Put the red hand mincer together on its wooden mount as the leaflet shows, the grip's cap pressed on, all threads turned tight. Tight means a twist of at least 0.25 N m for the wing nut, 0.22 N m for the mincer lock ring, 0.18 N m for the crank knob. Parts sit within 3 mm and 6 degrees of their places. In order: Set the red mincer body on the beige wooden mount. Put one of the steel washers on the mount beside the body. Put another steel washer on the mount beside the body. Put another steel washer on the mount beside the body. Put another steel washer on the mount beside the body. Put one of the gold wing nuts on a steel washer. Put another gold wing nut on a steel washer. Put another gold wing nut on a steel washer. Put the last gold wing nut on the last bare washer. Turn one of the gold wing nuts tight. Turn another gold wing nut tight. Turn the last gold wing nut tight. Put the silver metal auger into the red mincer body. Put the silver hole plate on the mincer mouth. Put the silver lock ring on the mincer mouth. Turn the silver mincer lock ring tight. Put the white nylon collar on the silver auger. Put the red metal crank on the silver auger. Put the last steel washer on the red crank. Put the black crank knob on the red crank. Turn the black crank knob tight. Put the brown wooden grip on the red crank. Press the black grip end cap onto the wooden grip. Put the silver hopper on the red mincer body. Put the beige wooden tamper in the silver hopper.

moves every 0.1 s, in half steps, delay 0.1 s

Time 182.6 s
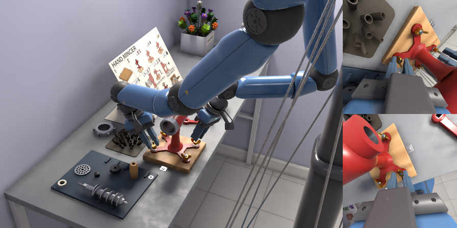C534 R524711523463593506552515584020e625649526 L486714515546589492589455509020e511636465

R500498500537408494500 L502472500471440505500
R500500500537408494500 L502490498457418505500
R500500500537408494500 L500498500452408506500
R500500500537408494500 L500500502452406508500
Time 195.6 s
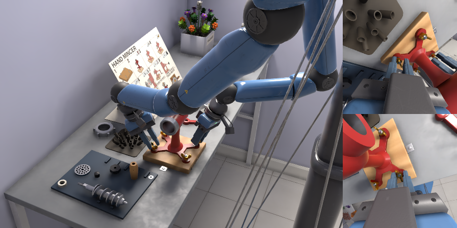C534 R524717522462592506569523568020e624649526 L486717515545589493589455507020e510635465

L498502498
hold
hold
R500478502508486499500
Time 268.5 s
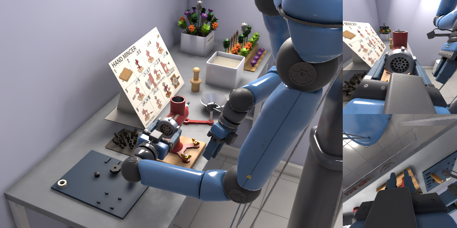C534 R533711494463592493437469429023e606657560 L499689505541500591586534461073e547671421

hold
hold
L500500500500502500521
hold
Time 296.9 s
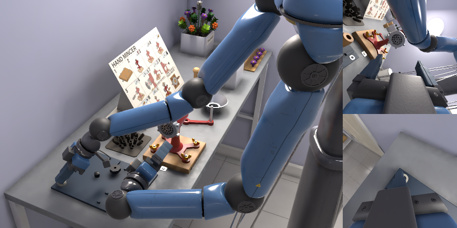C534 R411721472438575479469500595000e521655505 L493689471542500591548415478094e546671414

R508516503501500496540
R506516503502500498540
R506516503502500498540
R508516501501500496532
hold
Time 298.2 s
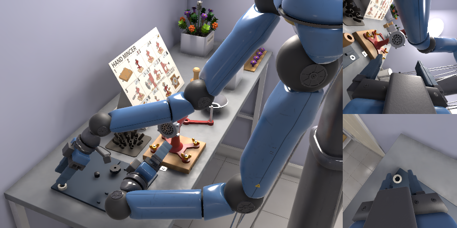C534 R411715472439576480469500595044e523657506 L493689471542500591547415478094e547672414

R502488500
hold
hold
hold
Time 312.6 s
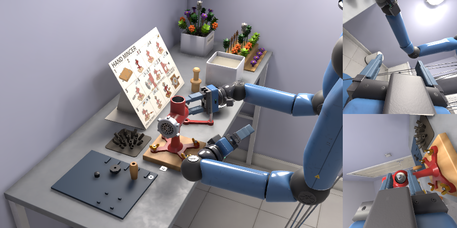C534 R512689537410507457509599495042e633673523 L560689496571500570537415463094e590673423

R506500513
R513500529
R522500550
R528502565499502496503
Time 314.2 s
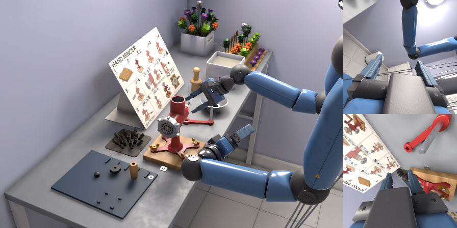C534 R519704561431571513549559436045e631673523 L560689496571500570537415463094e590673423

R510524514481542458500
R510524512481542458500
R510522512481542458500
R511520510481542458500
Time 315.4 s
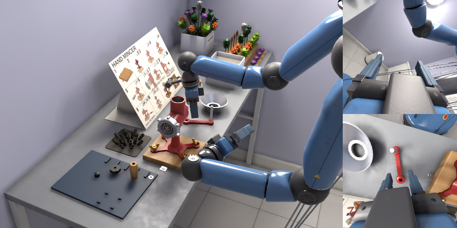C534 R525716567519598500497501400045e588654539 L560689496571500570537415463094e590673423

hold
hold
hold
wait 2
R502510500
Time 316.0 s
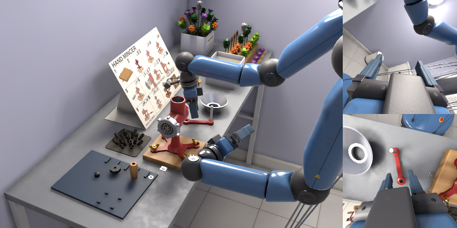C534 R525716567521598499496500400045e587653539 L560689496571500570537415463094e590673423

R502522502
R502530502500498500500
R502534502
R502534502
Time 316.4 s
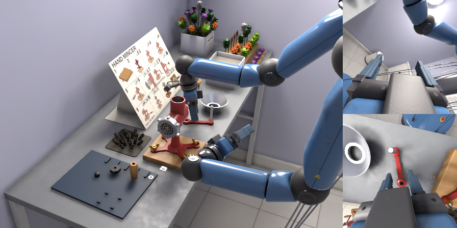C534 R525720567521598499496500400045e587653539 L560689496571500570537415463094e590673423

R500528500
R500518500
R500508500
R500502500
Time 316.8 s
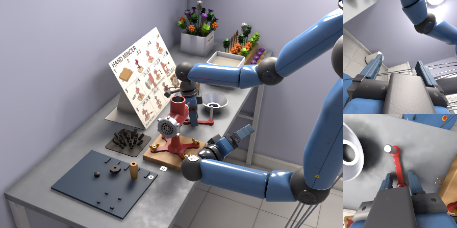C534 R525727567521598499497500400045e586652540 L560689496571500570537415463094e590673423

hold
R500500498500500500460
R500500500500500500460
R500500500500500500460
hold
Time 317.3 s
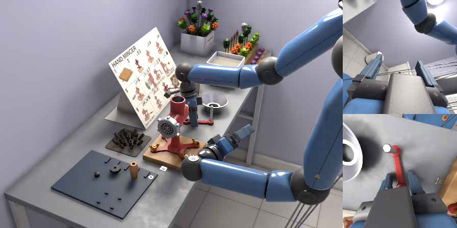C534 R525727567521598499497500400038e586652540 L560689496571500570537415463094e590673423

R500500500500500500469
hold
hold
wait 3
R502484500
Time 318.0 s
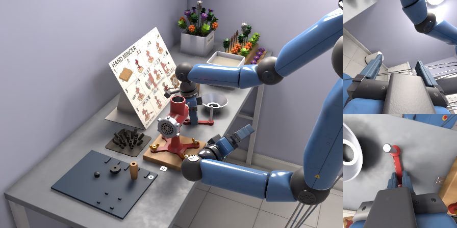C534 R525727567521598499497500400017e586652540 L560689496571500570537415463094e590673423

R500466500500500502500
R498444498497496506500
R496430497494490513500
R493446493489478527500
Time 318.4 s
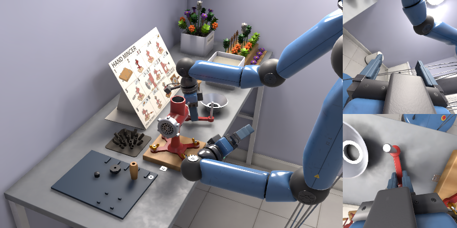C534 R525720567518598499498499400017e588654539 L560689496571500570537415463094e590673423

R489472490485468540500
R488486490482464546500
R486486488482462548500
R486484486482462550500
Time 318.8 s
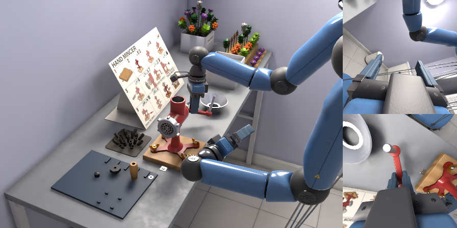C534 R522712565488598487525491404017e602663538 L560689496571500570537415463094e590673423

R488482486482464550500
R488482486482464548500
R490482486482462548500
R492480485482462548500
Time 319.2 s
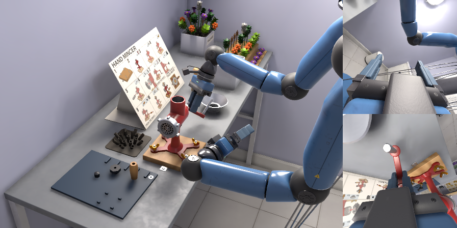C534 R520709562462587469551492415017e609666538 L560689496571500570537415463094e590673423

R492478485482462548500
R492476485482462548500
R494476485482462550500
R497478483482464550500
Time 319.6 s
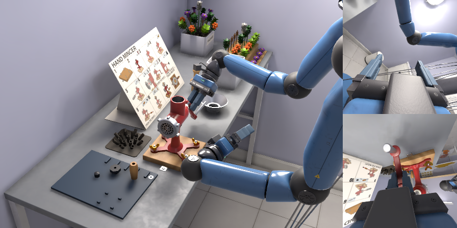C534 R518704559446564445575505434017e612666541 L560689496571500570537415463094e590673423

R498476486482464548500
R500476486484464546500
R498478486485466542500
R495484479488474533500
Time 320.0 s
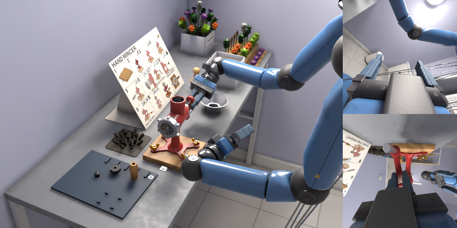C534 R517699556447534423584528454017e607661549 L560689496571500570537415463094e590673423

R492488472492484523500
R492494474496492512500
R495496481
hold
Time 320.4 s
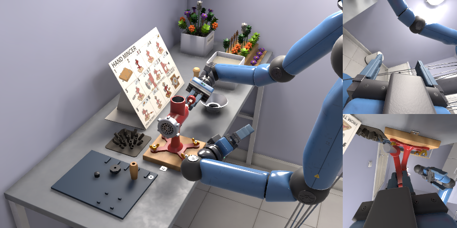C534 R515697550453519414584540463017e600656553 L560689496571500570537415463094e590673423

hold
hold
R500500500
hold
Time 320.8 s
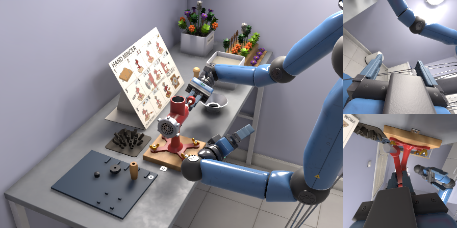C534 R515697550453519414584540464017e600657552 L560689496571500570537415463094e590673423

hold
hold
R497498491500498498500
R493498483499498496500
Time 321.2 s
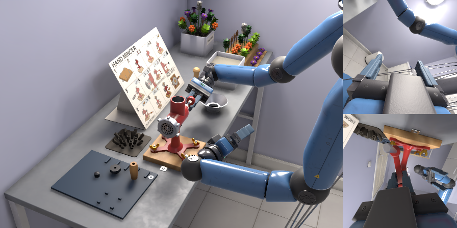C534 R515697549454520414585540464017e600657552 L560689496571500570537415463094e590673423

R490498476497500495500
R490498472499500496500
R492498476
R495500483
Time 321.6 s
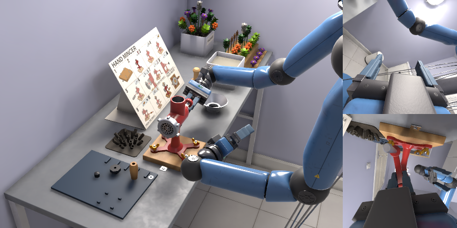C534 R513697543455521413586537464017e600658549 L560689496571500570537415463094e590673423

R496500489498500500500
R497500491
R497500493
R497498493
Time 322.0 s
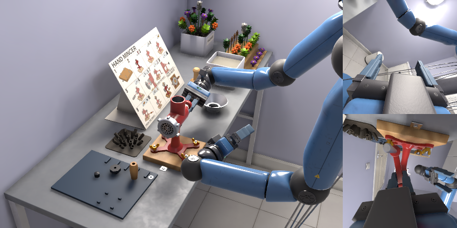C534 R512697541455520413586536464017e599658548 L560689496571500570537415463094e590673423

R497498493
R499498494
R499498496
hold
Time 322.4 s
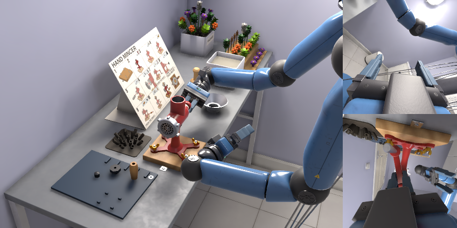C534 R512697540455520413586536464017e599658548 L560689496571500570537415463094e590673423

hold
hold
R499498496
R498498489
R498498489
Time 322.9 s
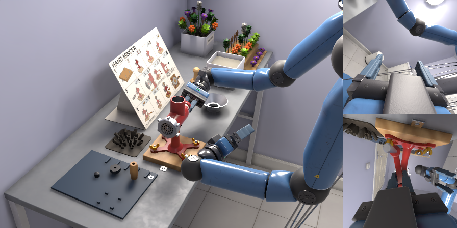C534 R511697539455520413586536464017e599658547 L560689496571500570537415463094e590673423

R497498493
R497498493
hold
hold
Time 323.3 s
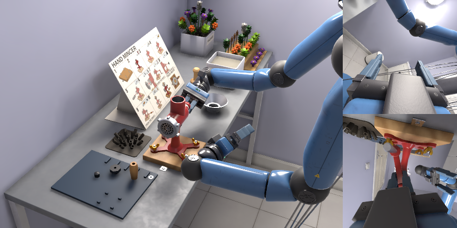C534 R511697539455520413586536464017e599658547 L560689496571500570537415463094e590673423

hold
R501500496497500493500
R505500497495500483500
R509502495489500472500
R511502494484500465500
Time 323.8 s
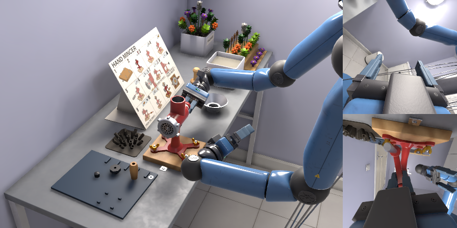C534 R512697539457521412589527463017e599658547 L560689496571500570537415463094e590673423

R509500493486500465500
R509500493488498474500
R505500495492498485500
R503498496497500491500
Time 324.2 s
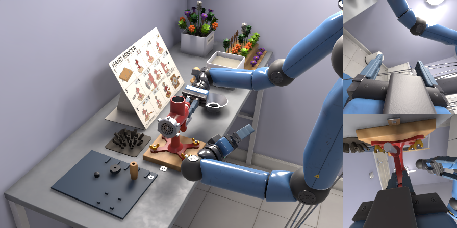C534 R513698538461521410592504461017e598657548 L560689496571500570537415463094e590673423

hold
hold
hold
R500500498500500500515
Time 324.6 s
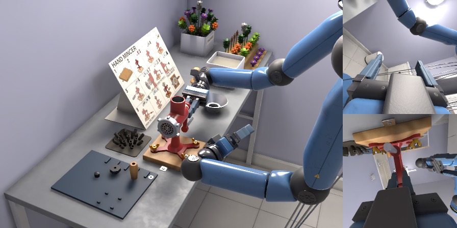C534 R514698538462521410592500461017e598657548 L560689496571500570537415463094e590673423

hold
hold
hold
hold
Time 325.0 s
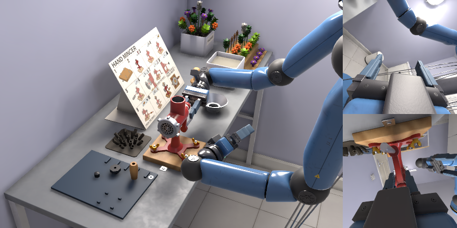C534 R514698537462521410592500461032e598657548 L560689496571500570537415463094e590673423

hold
hold
hold
R506500513 L515500494
R514496527500500500494 L533500485
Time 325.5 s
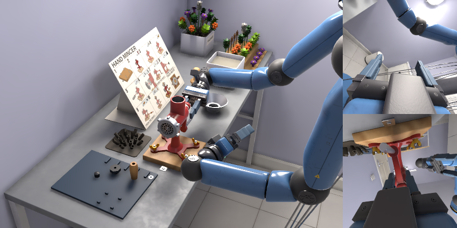C534 R514698538462521410592500461032e598657549 L560689496571500570537415463094e591673423

R521484544 L560498471
R526468553498502502500 L584498461
R530434539495504503500 L601500456
R534406516495504503500 L603500452
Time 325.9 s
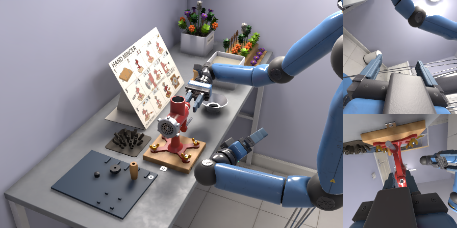C534 R518694547461520410592500460032e600657552 L572689490571500571537415463094e603673418

R541396495 L592498457
R541398483 L575498466
R521420483498498500500 L549500476
R495450491500496498500 L527500486
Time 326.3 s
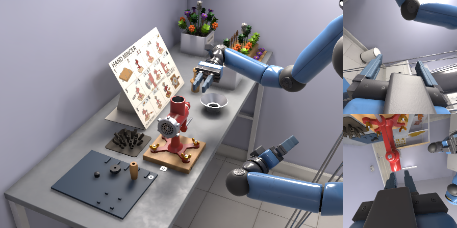C534 R526673547459519411591501458026e610663546 L592689481571501571537415463094e622669409

R469494503502496498500 L511500496
R456528511502496498500 L502500500
R464530508
R479520505
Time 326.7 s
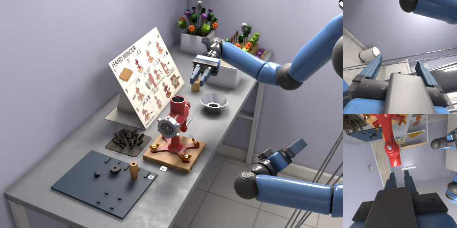C534 R520671548462521410592500461026e604660549 L596689479571500571537415463094e626667408

R492510501502500500500
hold
hold
hold
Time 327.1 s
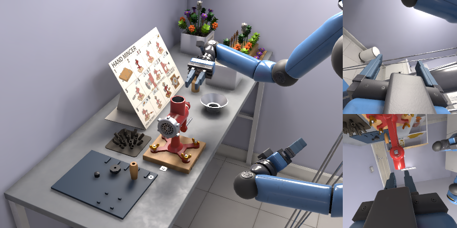C534 R519673548462521410592501461026e602659550 L596689479571500570537415463094e626668408

hold
hold
R500500500
R500500502
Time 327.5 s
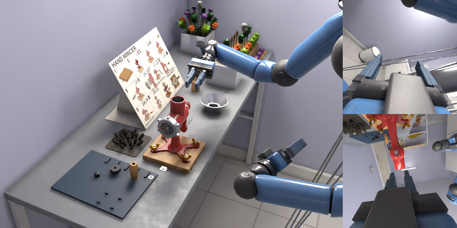C534 R518673548462521410592500461026e603659550 L596689479571500570537415463094e626668408

hold
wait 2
B501500500
B506502500
B512505500
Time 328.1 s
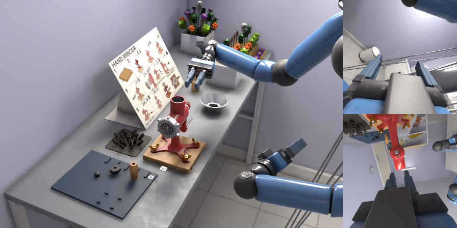C534 R518673548462521410592501461026e601659550 L596689479571500570537415463094e625668408

B519508500
R492502499 B525510500
B530512500
B533513500
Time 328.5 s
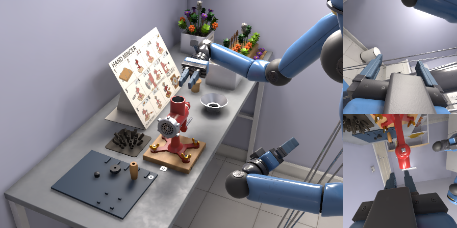C534 R511672548462521410592501461026e594659551 L588689480571500570537415463094e617667408

B535514501
B536514501
B536514500
B535514500
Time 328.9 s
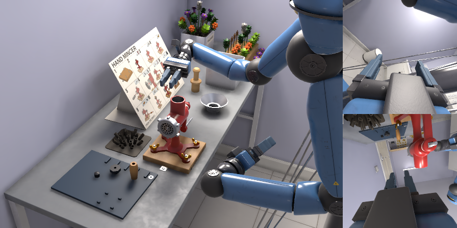C534 R493673549462521410592500461026e577659551 L571689481571500571537415463094e601668409

B532513500
B529512500
B525510500
B519508500
